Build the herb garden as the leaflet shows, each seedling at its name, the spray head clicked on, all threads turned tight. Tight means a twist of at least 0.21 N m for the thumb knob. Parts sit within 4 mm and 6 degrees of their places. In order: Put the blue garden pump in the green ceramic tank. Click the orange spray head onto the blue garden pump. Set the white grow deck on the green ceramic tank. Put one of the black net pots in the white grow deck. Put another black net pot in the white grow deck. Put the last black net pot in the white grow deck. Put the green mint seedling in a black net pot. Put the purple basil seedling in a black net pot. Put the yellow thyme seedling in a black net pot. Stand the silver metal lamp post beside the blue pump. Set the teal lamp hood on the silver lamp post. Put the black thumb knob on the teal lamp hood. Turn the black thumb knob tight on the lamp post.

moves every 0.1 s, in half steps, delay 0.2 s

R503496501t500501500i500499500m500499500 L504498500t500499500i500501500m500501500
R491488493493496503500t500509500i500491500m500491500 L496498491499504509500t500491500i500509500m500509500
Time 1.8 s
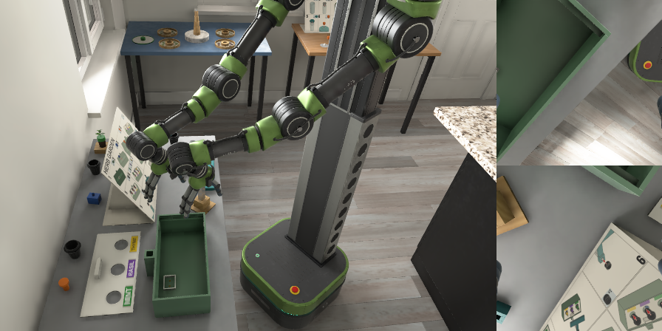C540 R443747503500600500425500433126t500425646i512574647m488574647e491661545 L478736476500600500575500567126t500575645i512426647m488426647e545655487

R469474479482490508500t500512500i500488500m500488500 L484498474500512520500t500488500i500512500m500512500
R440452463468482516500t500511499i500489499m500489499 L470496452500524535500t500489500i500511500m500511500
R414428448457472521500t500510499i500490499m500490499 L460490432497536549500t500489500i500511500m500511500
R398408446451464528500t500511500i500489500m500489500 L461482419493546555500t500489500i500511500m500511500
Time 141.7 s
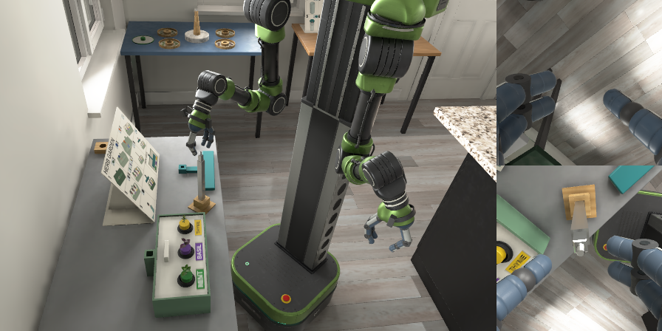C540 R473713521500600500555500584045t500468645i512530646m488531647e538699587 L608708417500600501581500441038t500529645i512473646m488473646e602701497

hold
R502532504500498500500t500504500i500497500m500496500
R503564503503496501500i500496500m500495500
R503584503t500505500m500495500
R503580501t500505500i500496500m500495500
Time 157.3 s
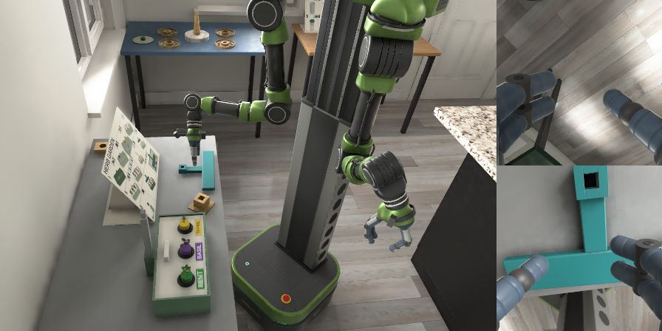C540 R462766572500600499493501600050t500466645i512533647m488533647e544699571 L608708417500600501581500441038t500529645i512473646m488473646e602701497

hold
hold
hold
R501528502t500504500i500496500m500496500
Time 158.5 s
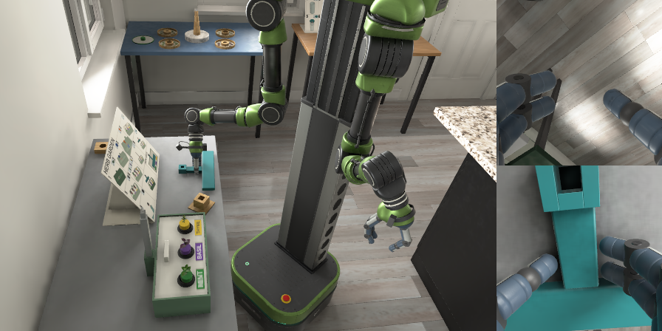C540 R463784575500600500492500600032t500474645i512523647m488524647e540700571 L608708417500600501581500441038t500529645i512473646m488473646e602701497

Rt500504500i500495500m500495500
Rt500505499i500496499m500496499
Rt500516494i500487495m500487495
R500496500t500526488i500479491m500479491
R500490500t500529486i500477490m500477490
R500474500i500477490m500477490
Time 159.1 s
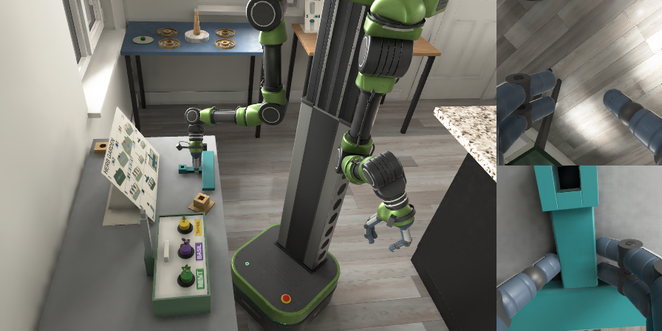C540 R463784575500600500492500600025t500477645i512520647m488520647e540700571 L608708417500600501581500441038t500529645i512473646m488473646e602701497

R500454496
R499420472i500476490
R497392442
R496384406
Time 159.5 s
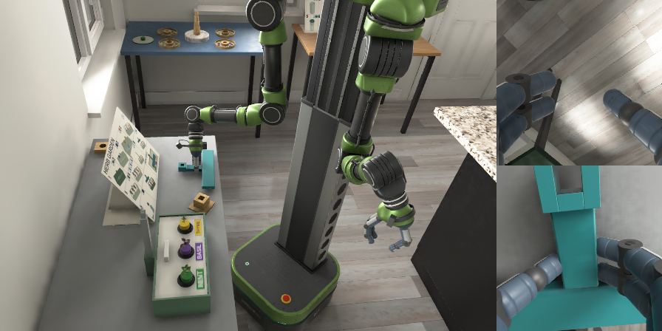C540 R462780575500600500492500600023t500479644i512519646m488520646e541699571 L608708417500600501581500441038t500529645i512473646m488473646e602701497

R494392381500498500500
R494406365
R492412360497498499500
R490414356
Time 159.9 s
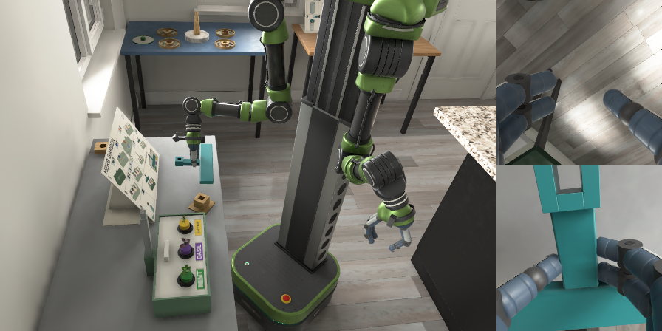C540 R462762562500600501491499600023t500479644i512519646m488520646e546698574 L608708417500600501581500441038t500529645i512473646m488473646e602701497

R490414356
R492414355497498499500
R492414355
R492414355
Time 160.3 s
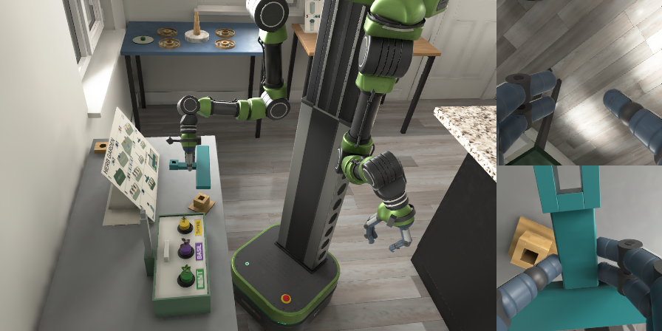C540 R460746535500600501490499600023t500479644i512519646m488520646e537700580 L608708417500600501581500441038t500529645i512473646m488473646e602701497

R491412353
R491412353
R492412355497498499500
R491414358
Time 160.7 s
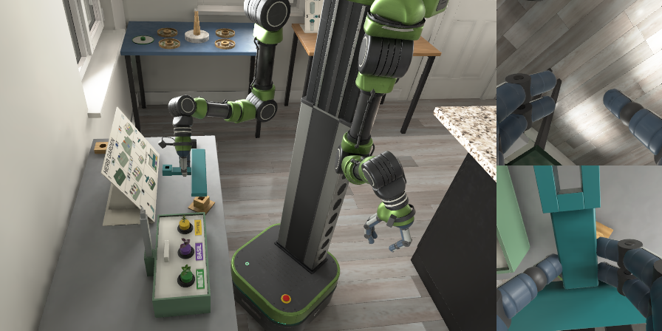C540 R458734513500600501490499599023t500479644i512519646m488520646e526701576 L608708417500600501581500441038t500529645i512473646m488473646e602701497

R491412358
R493412357
R493412357498498501500
R493412357
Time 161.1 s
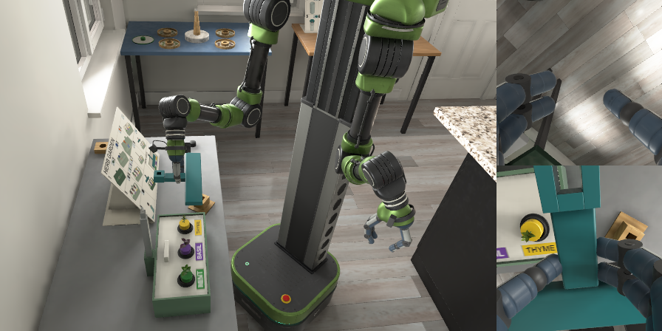C540 R456717486500600501489499599023t500479644i512519646m488520646e507697556 L608708417500600501581500441038t500529645i512473646m488473646e602701498

R493416357
R492432355
R493454362500498500500
R495488398
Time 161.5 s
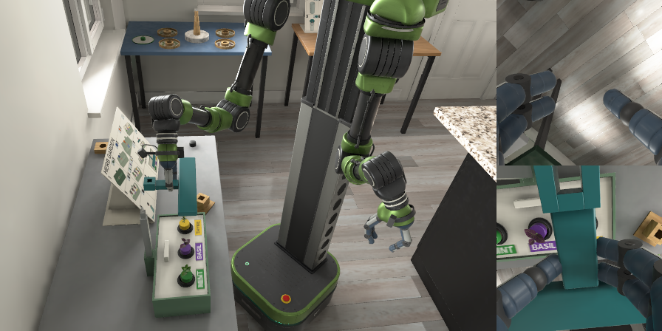C540 R455703461500600501488499599023t500479644i512519646m488520646e497688536 L608708417500600501581500441038t500529645i512473646m488473646e602701498

R497516442
R500524480
R499516498
R500504504
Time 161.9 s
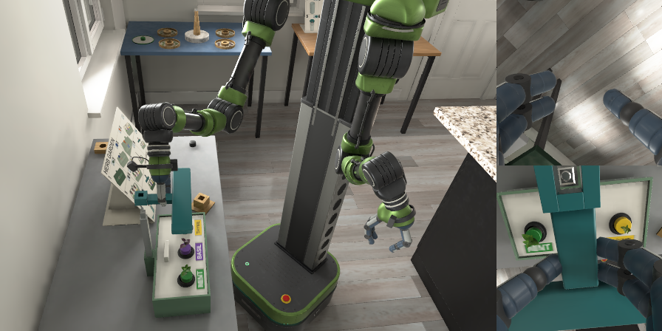C540 R454701444500600502487498599023t500479644i512519646m488520646e494681527 L608708417500600501581500441038t500529645i512473646m488473646e602701498

R500500504497500499500
R499498503
hold
hold
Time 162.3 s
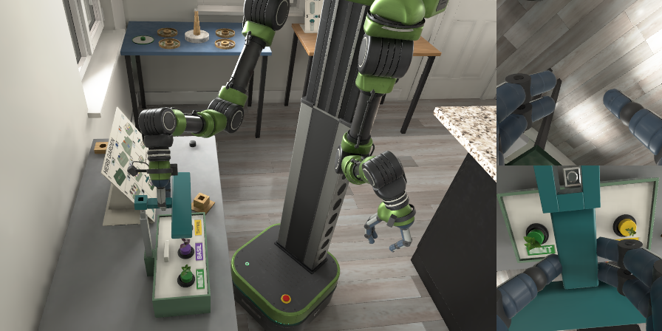C540 R454703444500600501487499599023t500479644i512519646m488520646e494682527 L608708417500600501581500441038t500529645i512473646m488473646e602701498

R499502503
R498508505501500497500
R498518505
R500522504
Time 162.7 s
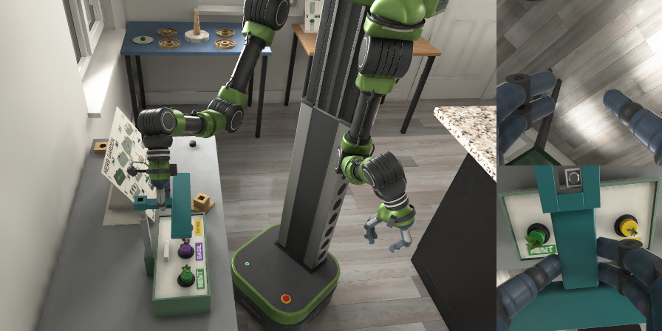C540 R453703443500600500487500599023t500479644i512519646m488520646e494682528 L608708417500600501581500441038t500529645i512473646m488473646e602701498

R501524502
R501524502
R501524502
R502522504
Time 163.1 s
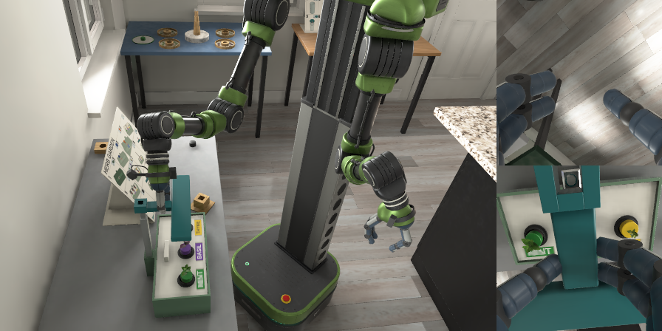C540 R453707444501600501487499599023t500479644i512519646m488520646e494682528 L608708417500600501581500441038t500529645i512473646m488473646e602701498

R502514504
hold
hold
R501502502501500497500
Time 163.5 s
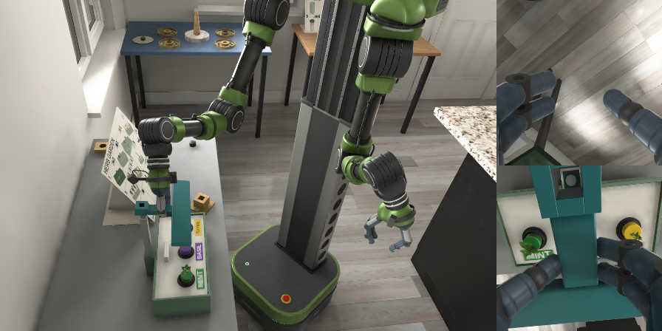C540 R453711444501600501487499599023t500479644i512519646m488520646e495683529 L608708417500600501581500441038t500529645i512473646m488473646e602701498

hold
hold
Rm500476490
R500496504500500496500 L493510494497494499500t500509500i500490500m500490500
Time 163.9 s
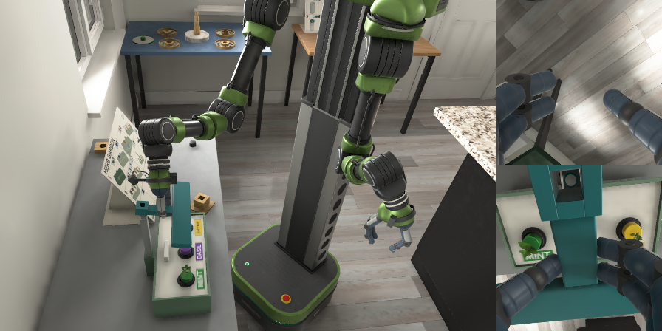C540 R453711444501600501487499599023t500479644i512519646m488520646e495683529 L608708417500600501581500441038t500529645i512473646m488473646e602701498

R500492504501500491500 L480530478492484497500t500518500i500482500m500482500
R499488503502500484500 L459560456485468496500t500518500i500482500m500482500
R498486501505502481500 L440586437477454497500t500511500i500488500m500488500
R496486502504502479500 L426602423471442499500
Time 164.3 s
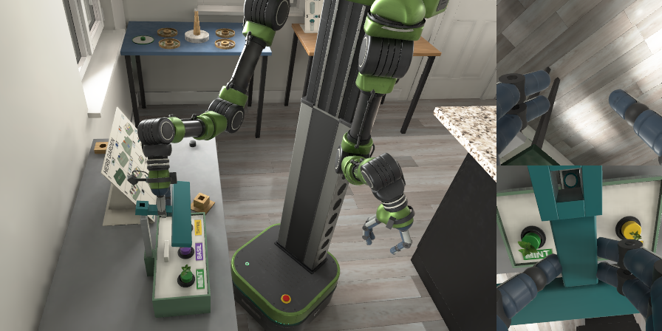C540 R453711444503600502487499599023t500479644i512519646m488520647e494683529 L607709416501600499583499444055t500537645i512465646m488465646e602701498

R496486502505502481500 L418606416467436505500
R497490503502500484500 L416598416466432512500
L415586419467430519500
R502496504 L416570425468430527500
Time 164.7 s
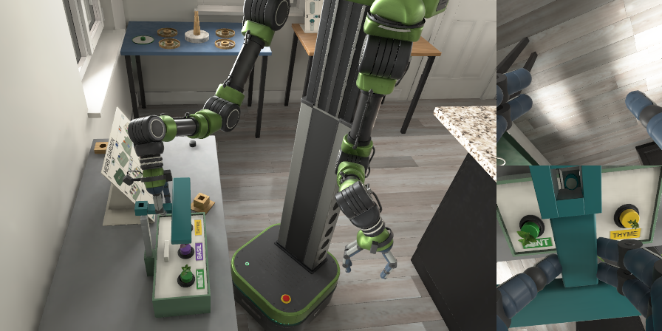C540 R453709444514599504488498599023t500479644i512519646m488520647e491680527 L595725403504599486596492472077t500547645i512454646m488453646e601701494

L415556430470430532500
L418542435473432538500
L417530440477434543500
L420518445481436547500
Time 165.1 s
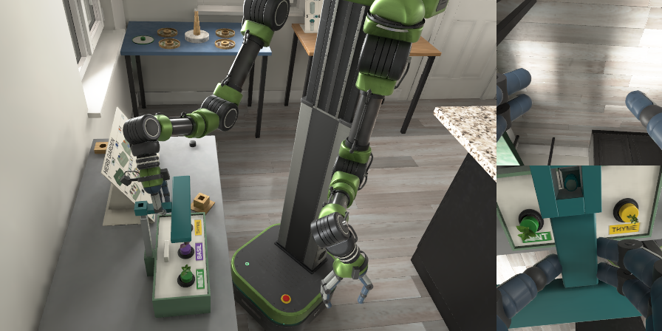C540 R453708444517598504487498599023t500479644i512519646m488520647e489679526 L581739389500595469599504513077t500548645i512453646m488453646e596700483

L420508450486438549500
L420498452492438551500
L417490455497438554500
L417482459503438553500
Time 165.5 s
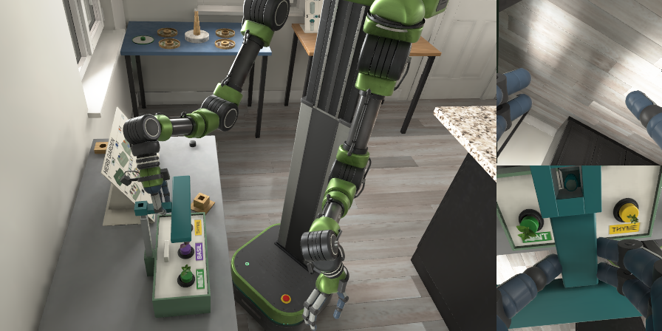C540 R453708444517598504487498599023t500479644i512519646m488520647e489679526 L566744379491589456583531547077t500548645i512453646m488453646e592698474

Rt500527488i500477491m500475489 L416474462508440553500
L416466467513440551500
L413458470519440549500
L413450474526438545500
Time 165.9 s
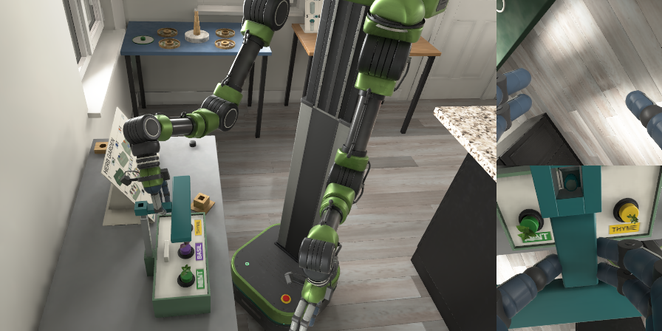C540 R453708444517598504487498599023t500479644i512519646m488520647e489679526 L552742371482585451548551571077t500548645i512453646m488453646e588694465

L413442479531438541500
L411436486536436537500
L409430491538436532500
L407428501539436529500
